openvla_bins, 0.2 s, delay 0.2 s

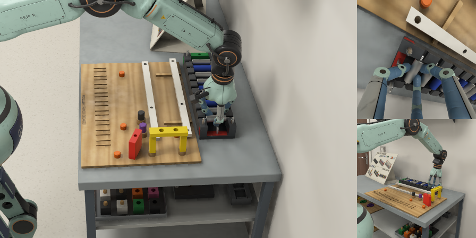R 106 -9 1686, -7 67 73, -8 -74 67, 20, tips 0 -22 147, 13 8 145, -13 8 144. Base. Camera 1951, 6 -77 -63

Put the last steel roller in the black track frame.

128 128 128 128 128 128 38 128 121 130 130 131 128 126 131 128 128 128 128
